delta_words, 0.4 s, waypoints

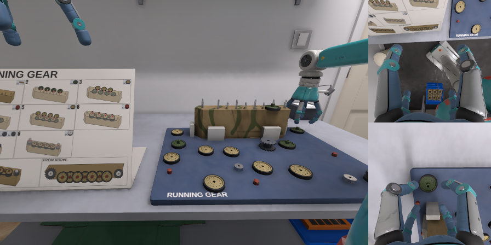R 458 202 571, 1 100 0, -70 0 -71, 62, tips 0 -38 123, 38 0 123, 0 38 123, -38 0 123. L -193 -36 190, 0 100 0, 73 0 68, 126, tips 0 73 123, 73 0 123, 0 -73 123, -73 0 123. Base. Head -43 21. Camera 1076, 0 36 93, 100 0 0

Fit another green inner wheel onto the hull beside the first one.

R right 9 down 50 away 2 tipaway 0 close 1t500500500i500500500m500500500r500500500 L right 0 B500500500
